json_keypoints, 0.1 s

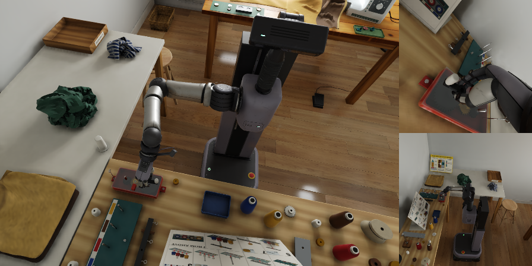R 435 -404 837, 0 0 -100, 97 -23 0, 14, tips 13 25 104, 20 51 105, 5 53 105, -8 34 50. Base. Camera 761 -202 1728, -55 -3 -83, -14 99 6
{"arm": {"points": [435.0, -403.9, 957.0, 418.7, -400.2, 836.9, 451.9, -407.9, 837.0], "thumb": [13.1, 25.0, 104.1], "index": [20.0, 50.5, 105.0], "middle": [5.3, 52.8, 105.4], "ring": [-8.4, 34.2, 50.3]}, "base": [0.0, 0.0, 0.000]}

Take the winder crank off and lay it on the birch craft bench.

{"arm": {"points": [437.4, -396.0, 978.4, 428.7, -394.4, 858.3, 448.1, -399.3, 858.5], "thumb": [13.1, 35.0, 101.1], "index": [19.5, 46.8, 103.8], "middle": [5.0, 46.2, 102.8], "ring": [-8.4, 34.7, 48.3]}, "base": [-0.1, -0.2, 0.000]}
